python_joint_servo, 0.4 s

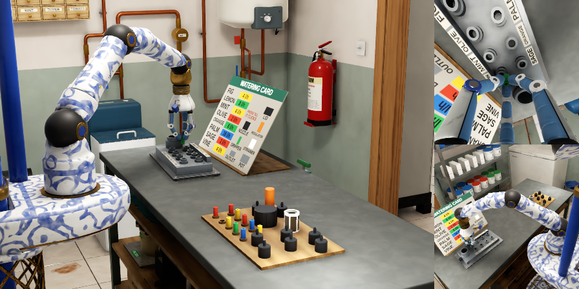R joints -40 45 -6 71 5 65 -82, 518 338 97, 0 0 -100, -43 90 0, 7, tips 0 -13 146, 10 6 147, -9 5 147. Torso joints 539. Base. Camera -233 -1672 620, 39 89 -25, 91 -41 -2
arm.servo_j([-0.695, 0.778, -0.106, 1.239, 0.086, 1.129, -1.431])
arm.gripper.move(0.007)
arm.move_thumb(0.000, -0.013, 0.146)
arm.move_index(0.010, 0.006, 0.147)
arm.move_middle(-0.009, 0.005, 0.147)
torso.move(0.539)
base.move(0.000, 0.000, 0.000)

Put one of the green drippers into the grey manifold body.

arm.servo_j([-0.690, 0.780, -0.106, 1.235, 0.086, 1.131, -1.435])
arm.gripper.move(0.000)
arm.move_thumb(0.000, -0.004, 0.143)
arm.move_index(-0.001, -0.001, 0.141)
arm.move_middle(0.002, -0.001, 0.140)
